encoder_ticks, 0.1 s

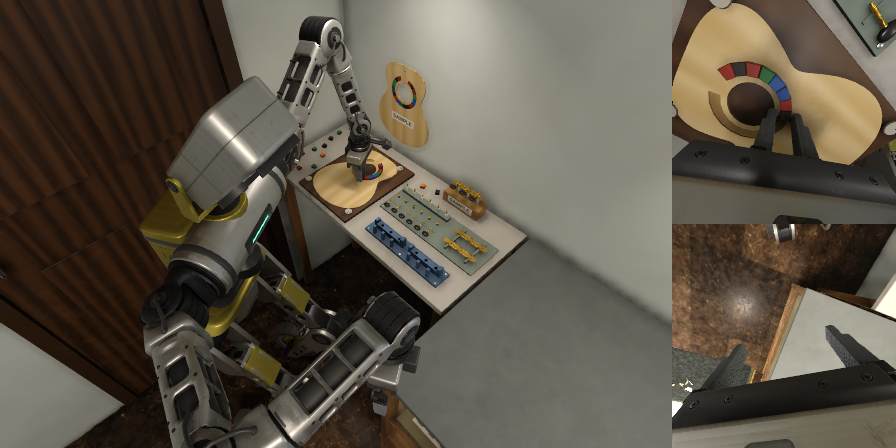R joints 106 45 -90 103 -76 99 -121, 428 -183 221, 0 0 -100, 0 100 0, 110. L joints -14 134 -60 121 -37 14 -38, 172 508 19, 0 0 -100, -8 -100 0, 22. Torso joints 354. Base. Camera 476 -446 950, -26 60 -76, 95 31 -8
3259,2556,1025,3218,1184,3170,675,110,1888,3570,1370,3426,1631,2211,1612,22,354,0,0,2048

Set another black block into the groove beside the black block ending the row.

3259,2556,1025,3218,1184,3170,675,110,1922,3592,1359,3434,1634,2239,1603,22,354,0,0,2048
